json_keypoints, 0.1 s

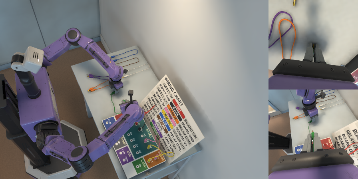R 511 -146 181, 0 71 -71, 100 0 1, 10. L 513 44 18, 0 0 -100, 33 -95 0, 10. Base. Camera 256 -811 1454, 22 49 -84, 95 -32 6
{"right": {"points": [510.9, -230.6, 266.3, 495.8, -145.8, 181.3, 526.2, -145.7, 181.5]}, "left": {"points": [512.9, 44.5, 137.9, 518.0, 30.1, 17.9, 508.0, 58.8, 17.9]}, "base": [0.0, 0.0, 0.000]}

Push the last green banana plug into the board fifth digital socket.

{"right": {"points": [510.3, -243.6, 265.9, 500.2, -159.2, 180.6, 520.1, -158.1, 181.7]}, "left": {"points": [512.0, 41.4, 168.2, 515.6, 31.0, 48.3, 508.7, 50.2, 48.1]}, "base": [-0.1, 0.0, 0.000]}
